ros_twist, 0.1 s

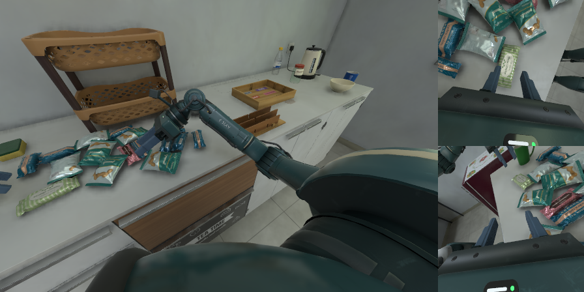R 497 -4 1057, 0 89 -46, 97 -12 -23, 60. L 558 324 1033, 15 -51 -84, -96 -26 -1, 43. Base. Head -30 42. Camera 102 -42 1347, 64 -37 -67, -50 -87 0

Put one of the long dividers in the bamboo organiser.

right_twist: {linear: {x: 0.000, y: 0.000, z: 0.000}, angular: {x: 0.00, y: 0.00, z: 0.00}}
right_gripper: {position: 0.060}
left_twist: {linear: {x: 0.003, y: -0.018, z: -0.033}, angular: {x: 0.00, y: 0.00, z: 0.00}}
left_gripper: {position: 0.043}
cmd_vel: {linear: {x: 0.000, y: 0.000}, angular: {z: 0.00}}
head: {pan: 0.00, tilt: 0.00}
